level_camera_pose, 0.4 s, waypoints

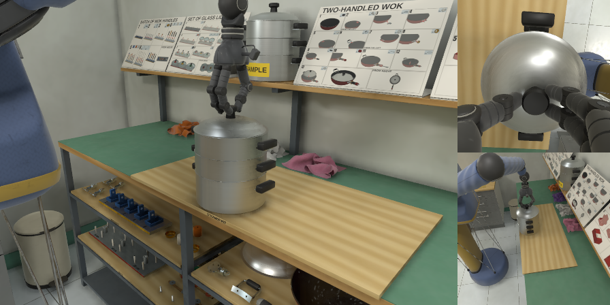R 8 176 965, -1 100 -1, -69 -2 -73, 30, tips 0 -26 175, 15 25 177, -15 27 177. Camera 473, 0 31 95, 100 0 0
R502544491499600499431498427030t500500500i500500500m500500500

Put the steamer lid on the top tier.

R502544491499600499431498427041t500494500i500507500m500506500
